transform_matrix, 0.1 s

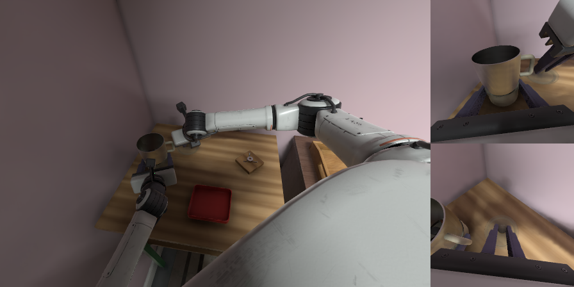R 620 -251 32, 56 -10 -82, -19 -98 0, 22. L 618 -112 25, 86 -30 -40, -33 -94 0, 85. Base. Head -35 46. Camera 135 -46 561, 57 -40 -72, -58 -82 0
right matrix: 0.808 -0.186 0.560 0.620 -0.155 -0.983 -0.103 -0.251 0.569 -0.003 -0.822 0.032; gripper: 0.022
left matrix: 0.380 -0.332 0.863 0.618 -0.133 -0.943 -0.304 -0.112 0.915 0.001 -0.403 0.025; gripper: 0.085
base: 0.000 0.000 0.000
head: -0.617 0.803

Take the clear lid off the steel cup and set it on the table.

right matrix: 0.808 -0.187 0.559 0.621 -0.155 -0.982 -0.104 -0.251 0.569 -0.003 -0.823 0.032; gripper: 0.046
left matrix: 0.384 -0.332 0.862 0.618 -0.135 -0.943 -0.304 -0.112 0.913 0.001 -0.407 0.022; gripper: 0.075
head: -0.615 0.802
